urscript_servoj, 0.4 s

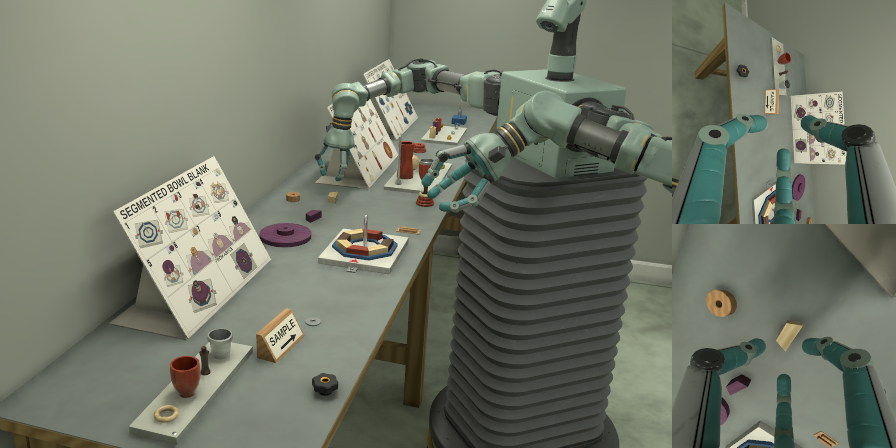R joints 86 84 -96 99 -122 88 17, 409 -548 92, 12 -4 -99, -88 46 -12, 49, tips 0 -32 147, 28 16 147, -28 16 146. L joints 103 79 -84 128 -137 74 36, 524 350 341, 81 -11 -57, 58 6 81, 45, tips 0 30 146, 26 -16 147, -26 -16 147. Torso joints 361. Base. Camera 1123 1477 778, -31 -88 -37, -94 33 1
servoj([1.4949, 1.4726, -1.6709, 1.7207, -2.1265, 1.5342, 0.2998]) # right
rq_move(168) # right
set_thumb([0.000, -0.032, 0.147]) # right
set_index([0.028, 0.016, 0.147]) # right
set_middle([-0.028, 0.016, 0.146]) # right
servoj([1.7897, 1.3747, -1.4672, 2.2419, -2.3834, 1.2922, 0.6293]) # left
rq_move(174) # left
set_thumb([0.000, 0.030, 0.146]) # left
set_index([0.026, -0.016, 0.147]) # left
set_middle([-0.026, -0.016, 0.147]) # left
set_torso([0.361])
set_base([0.000, 0.000, 0.0000])

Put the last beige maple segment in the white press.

servoj([1.4644, 1.4636, -1.6853, 1.7052, -2.1270, 1.5152, 0.3043]) # right
set_index([0.028, 0.017, 0.147]) # right
servoj([1.7900, 1.3752, -1.4671, 2.2427, -2.3837, 1.2925, 0.6295]) # left
set_middle([-0.027, -0.016, 0.147]) # left
set_base([0.000, 0.000, 0.0004])
